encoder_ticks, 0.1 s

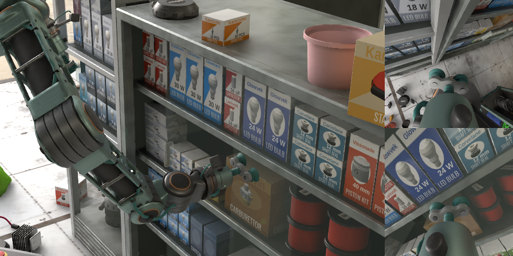R joints 151 122 -21 87 -51 -7 -96, 422 -590 757, 98 -17 0, -16 -93 -34, 40. L joints 112 14 32 128 7 30 135, 418 53 815, 29 -45 -85, -70 -70 13, 40. Torso joints 651. Camera -544 -1381 1427, 64 64 -42, 71 -70 1
3772,3432,1806,3039,1465,1963,958,40,3317,2208,2408,3508,2128,2388,3580,40,651

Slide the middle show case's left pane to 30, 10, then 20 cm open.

3773,3433,1806,3037,1465,1960,960,40,3317,2206,2409,3508,2130,2388,3582,40,651
